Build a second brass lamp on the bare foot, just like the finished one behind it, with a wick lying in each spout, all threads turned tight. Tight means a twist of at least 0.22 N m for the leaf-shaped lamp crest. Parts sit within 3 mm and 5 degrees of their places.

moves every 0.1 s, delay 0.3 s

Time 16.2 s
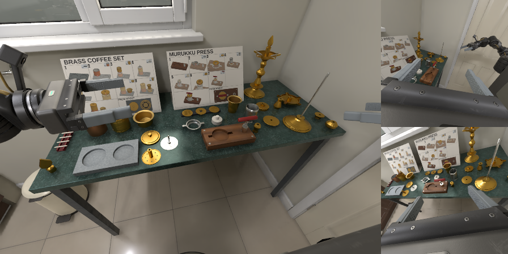C544 R604562328456550575589512545110e652548219 L467545321591507540540500408110e364584276

hold
R500499500 L500499500
R500496500e500496500 L500496500e500496500
R500491500e500491500 L500491500e500491500
R500487500e500486500 L500486500e500486500
R500483499e500483500 L500483499e500483500
R500479499e500480500 L500479500e500479500
R500475500e500477500 L500475500e500476501
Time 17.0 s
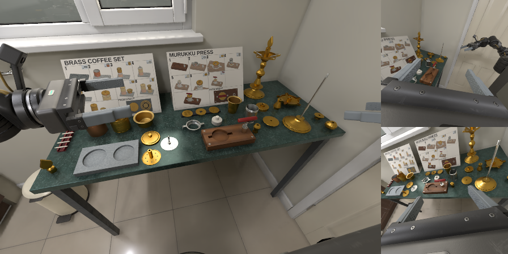C544 R604561328456550575589512545110e652548218 L467545321591507540540500408110e364584276

R499473500e500475501 L500473500e500474502
R499474500e500476501 L500474499e500475502
R500477500e500479500 L500477500e500478501
R500480500e500480500 L500480500e500480499
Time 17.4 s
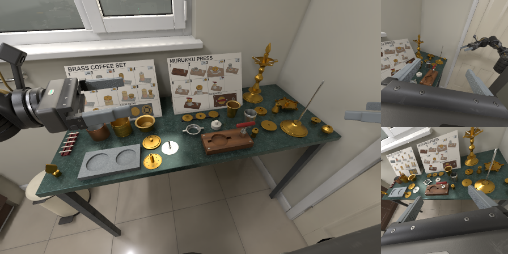C544 R604561328456550575589511545110e652548219 L467545321591507540540500408110e364584276

R500478500e500478500 L500479500e500479499
R500477500e500477500 L500478500e500478499
R500477500e500476500 L499476500e500477500
R500477500e500477500 L500476500e500477500
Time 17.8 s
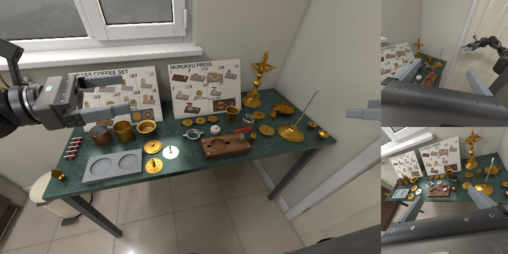C544 R604560328456550575589512545110e652548219 L467544321591507540540500408110e364583277

R500476500e500476500 L500476500e500476500
R500475500e500476500 L500476500e500476500
R500475500e500476500 L500476500e499476500
R500479500e500479499 L500479499e500479499
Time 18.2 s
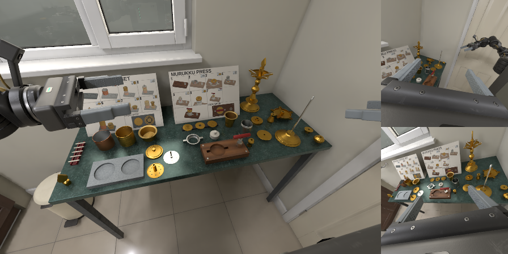C544 R604560328456550575589512545110e652548219 L467544321591507540540500408110e364583277

R500479500e500478499 L500479500e500478499
R500478500e500477499 L500477500e500478500
R500476500e500477500 L500475500e500476501
R500478500e500479500 L500478499e500478500
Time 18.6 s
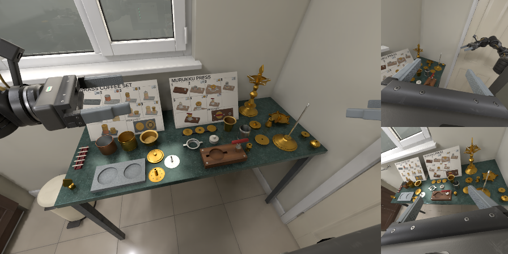C544 R604560328456550575589512545110e652547219 L467544321591507540540500408110e364582277

R500478500e500479500 L500479500e500479500
R500479500e500479500 L499480500e500480499
R500478500e500478500 L499478500e500478500
R500478500e500479500 L500478500e500478500
